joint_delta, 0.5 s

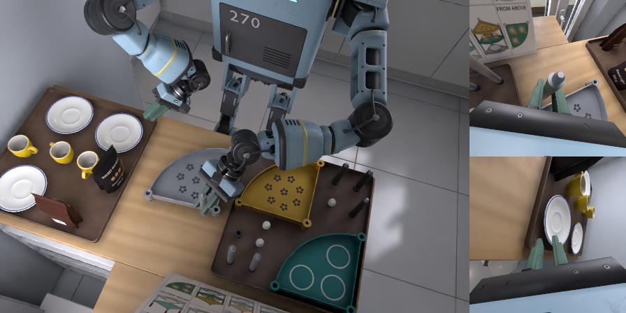R joints 106 14 -147 128 47 -95 81, 358 -255 925, 57 -56 -60, 43 -42 80, 18. L joints 81 24 -87 87 42 -53 50, 601 36 994, 64 -29 -71, -43 -90 -1, 17. Torso joints 519. Base. Camera 912 201 1931, -46 -13 -88, -37 93 5

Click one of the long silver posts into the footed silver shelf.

R501500500501500500500500 L510325494358512506476484 B500500500
